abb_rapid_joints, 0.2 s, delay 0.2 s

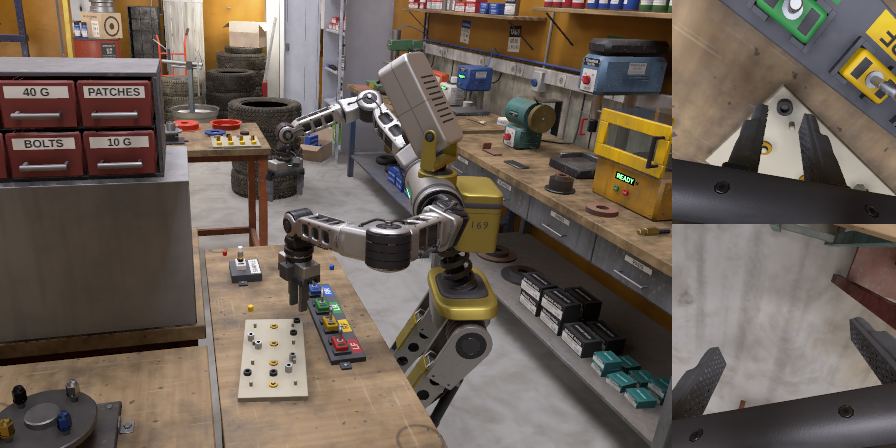R joints -41 136 26 87 -53 70 -114, 478 -355 132, 0 0 -100, 75 66 0, 110. L joints 108 61 -111 117 -85 81 -88, 390 256 62, 0 0 -100, -62 78 0, 29. Torso joints 397. Base. Camera 307 1503 757, 0 -93 -36, -100 -1 4
T_ROB_R: MoveAbsJ [-41.3,136.4,26.0,86.7,-53.1,70.4,-114.4], vmax, fine, tool0;
T_ROB_R: g_MoveTo 110.0;
T_ROB_L: MoveAbsJ [107.7,61.1,-111.0,116.7,-84.8,81.4,-87.9], vmax, fine, tool0;
T_ROB_L: g_MoveTo 28.9;
Set_torso [396.6];
Set_base [0.0,0.0,0.0];

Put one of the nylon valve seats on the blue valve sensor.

T_ROB_L: MoveAbsJ [107.0,61.5,-111.4,116.4,-85.8,81.0,-87.7], vmax, fine, tool0;
